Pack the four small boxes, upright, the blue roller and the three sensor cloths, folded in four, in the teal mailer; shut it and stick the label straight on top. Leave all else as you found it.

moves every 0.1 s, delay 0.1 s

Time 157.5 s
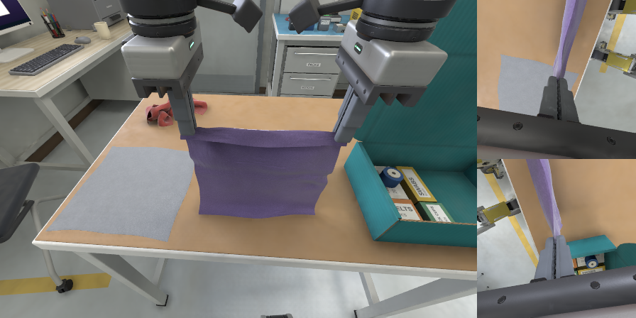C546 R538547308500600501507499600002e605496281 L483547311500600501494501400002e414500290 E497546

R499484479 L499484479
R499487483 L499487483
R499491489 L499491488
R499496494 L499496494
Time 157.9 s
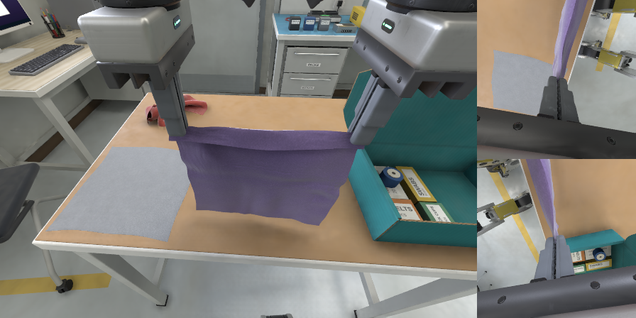C546 R538540298500600501507499600002e606494278 L482540302500600501494501400002e412496287 E497546

R500499498
L500500500
R500500500499500500500
R500500500
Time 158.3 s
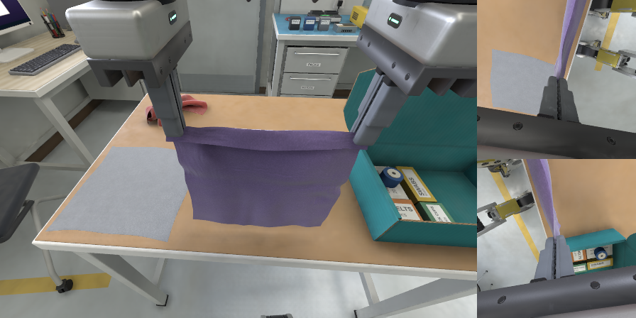C546 R538539297500600500507500600002e606493277 L482539300500600500494500400002e412495287 E497546

hold
hold
hold
hold
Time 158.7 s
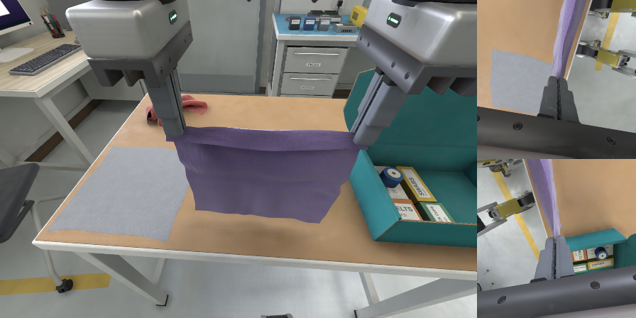C546 R538539297500600500507500600002e606493278 L482539300500600500494500400002e412495287 E497546

hold
hold
hold
hold
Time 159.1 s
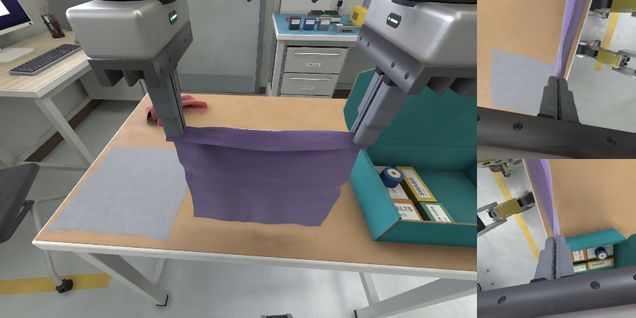C546 R538539297500600500507500600002e606493278 L482539300500600500494500400002e412496287 E497546

hold
hold
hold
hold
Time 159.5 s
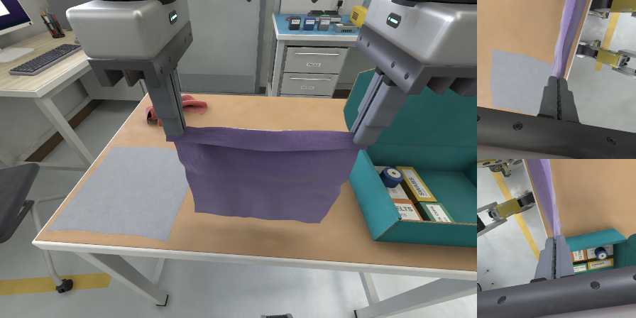C546 R538539297500600500507500600002e606493278 L482539300500600500494500400002e412496287 E497546

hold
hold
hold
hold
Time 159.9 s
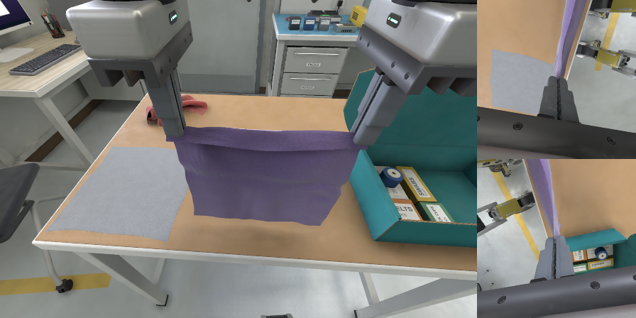C546 R538539297500600500507500600002e606493278 L482539300500600500494500400002e412496287 E497546

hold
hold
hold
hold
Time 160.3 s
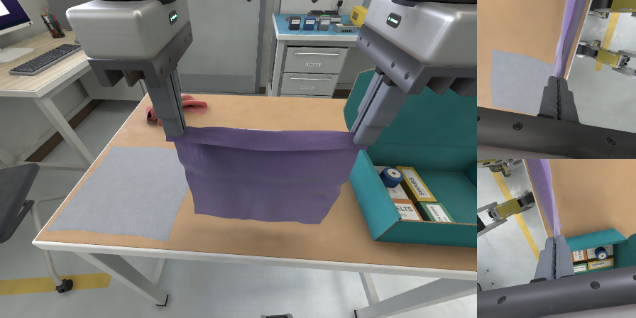C546 R538539297500600500507500600002e606493278 L482539300500600500494500400002e412496287 E497546

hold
R500503498 L500502498
R500505495 L500505495
R499508492 L499509492
R499510492e502499498 L499511492
R500512499 L500512499
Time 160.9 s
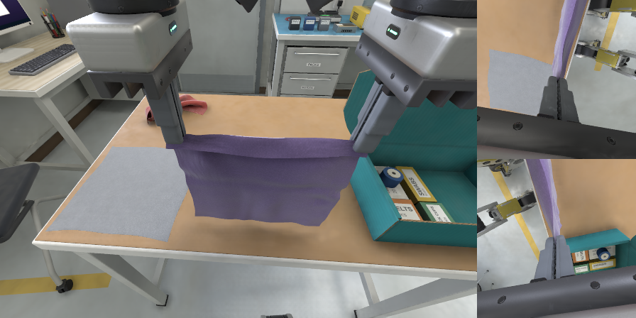C546 R537541295500600500507500600002e607494278 L482542298500600500494500400002e411496287 E497546

R501512507 L501512507
R501513511 L501512511
R501512512 L501512512
R500512512 L501513513e502504503
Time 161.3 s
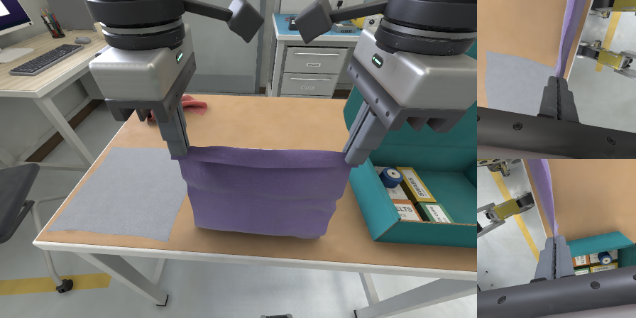C546 R538547297500600500507500600002e607496279 L482547300500600500494500400002e411499288 E497546

R500513514 L501513514
R501514515 L501513515
R502514516 L501514516
R501514517 L501514517
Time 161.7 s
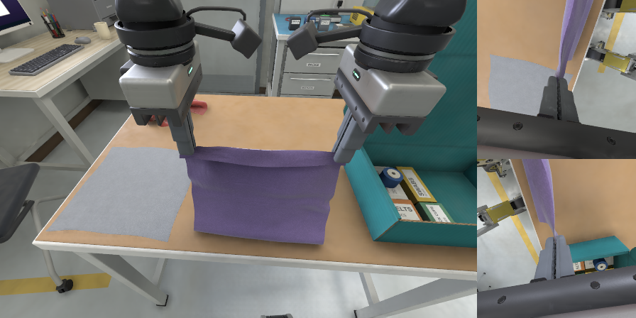C546 R538552302500600500507500600002e607498282 L483552306500600500494500400002e412501290 E497546

R501514517 L501514517
R501514517e497503505 L501514517
R501514517 L501514517
R501513517 L501514517
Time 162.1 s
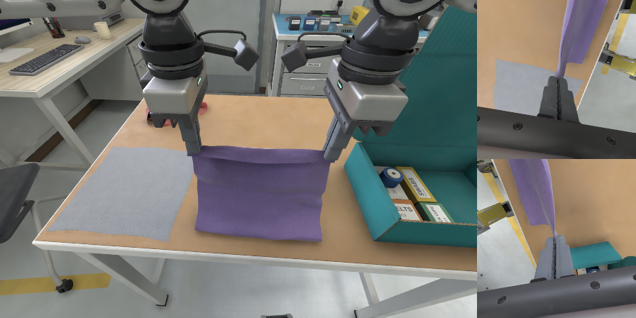C546 R538558310500600499506501600002e605501284 L483559313500600500494500400002e414506293 E497546

R501513518 L501513518
R501513518 L501512517
R502513517 L501512518
R502512517 L502512518
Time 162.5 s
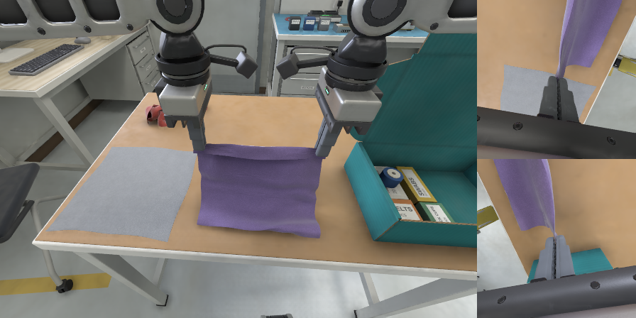C546 R539565318500600499507501600002e604504288 L484565322500600500494500400002e416509295 E497546

R501512518 L502512518e508505505
R501511517 L501511516e507503504
R501509514 L500509514
R500506511 L501506510
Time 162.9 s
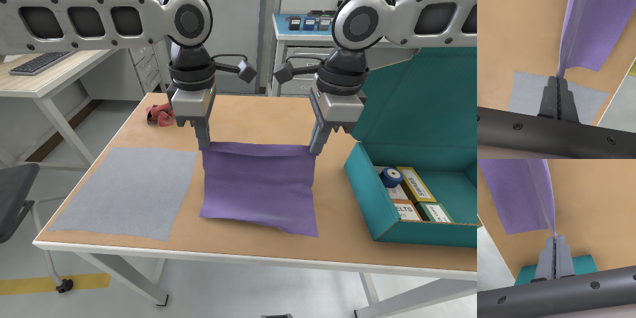C546 R539570325500600499506501600002e602507291 L484570329500600500494500400002e419512297 E497546

R500504508 L501505507
R500502504501500500500 L500503504
hold
L500499500
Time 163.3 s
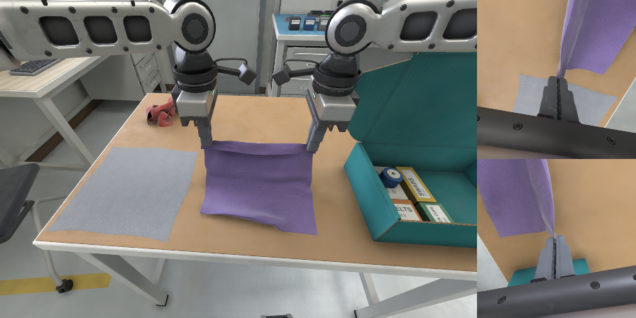C546 R539573330500600500506500600002e600508292 L484573333500600500494500400002e421514298 E497546

hold
hold
hold
R500497500 L500497500
R500494501 L499494501
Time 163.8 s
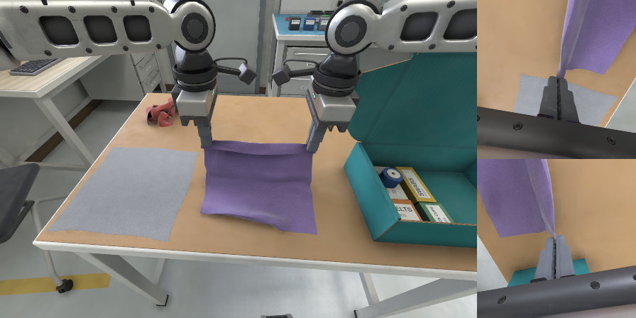C546 R539573330500600500506500600002e600508292 L484573333500600500494500400002e421514298 E497546

R500491501 L499491501
R499489501 L499489501
R499488501 L499488502
R499488501 L499488502
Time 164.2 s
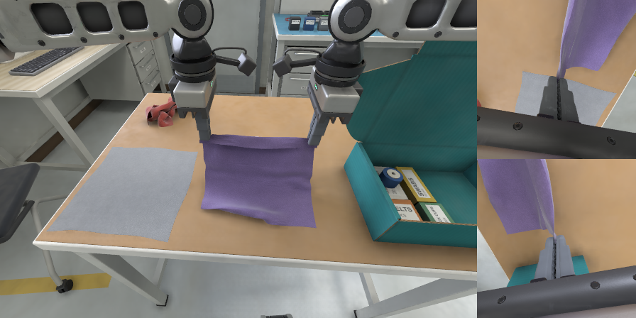C546 R539569330500600500506500600002e600507292 L484569333500600500494500400002e421512298 E497546

R499488502e496492499 L499488501
R498487502 L499487501
R498487501 L499487501
R499488501 L499488502
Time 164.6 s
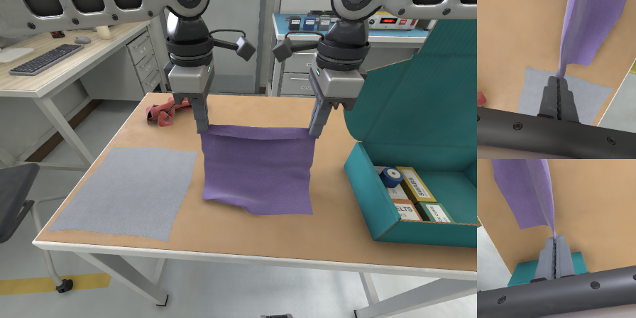C546 R539562331500600500506500600002e599504291 L483563334500600500494500400002e421510297 E497546

R500491501 L499491501
R499494501 L500494501
R500496501 L500497501
L500499500
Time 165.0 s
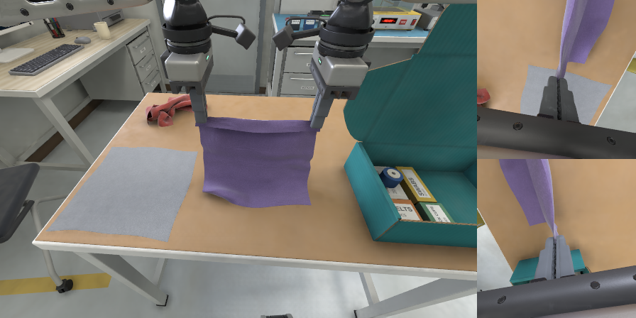C546 R538559331500600500506500600002e598502291 L483559335500600500494500400002e421508297 E497546

R500500500
hold
hold
hold
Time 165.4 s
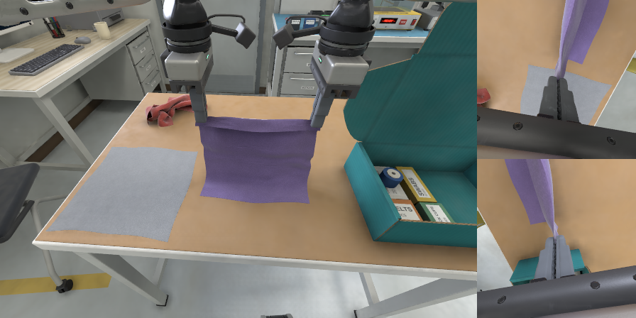C546 R538559331500600500507500600002e598502291 L483559335500600500494500400002e421508297 E497546

hold
R500504500 L500503500
R500508500 L500507500
R501512501 L500512501e501502501
R501515501 L500515501
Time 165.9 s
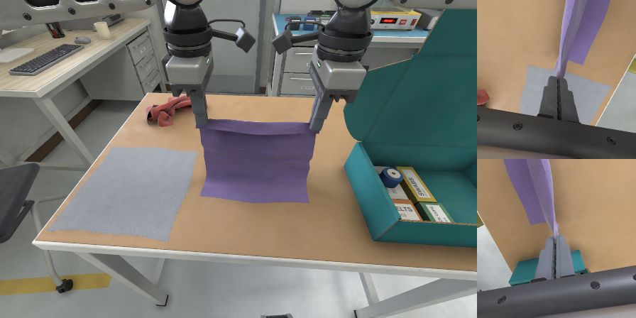C546 R538561331500600500506500600002e599503292 L483561335500600500494500400002e421509297 E497546

R501516501 L501516500
R500516501 L501516500
R500516499e500503502 L500516500
R501516498 L500516500
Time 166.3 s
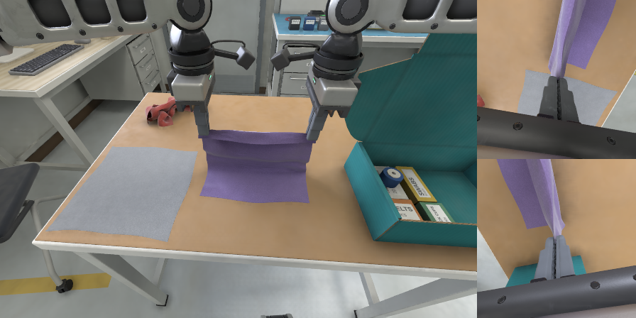C546 R539568332500600500507500600002e599506293 L484568335500600500494500400002e421511298 E497546

R500515498 L500516498
R500516498 L500516497
R500516497 L500516497
R500516496 L500516497
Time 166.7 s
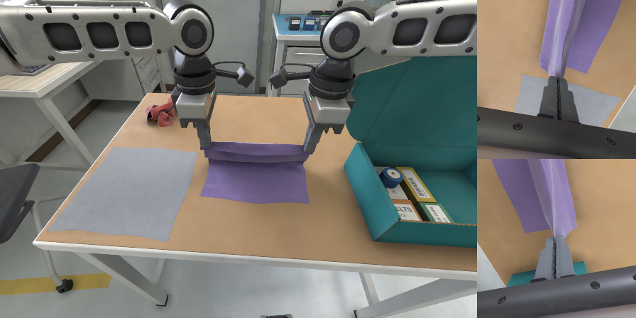C546 R539575331500600500506500600002e599508293 L484575334500600500494500400002e421515299 E497546

R500515495 L500515495
R500513492 L500513492
R500512490 L500512490
R500512490 L500512490
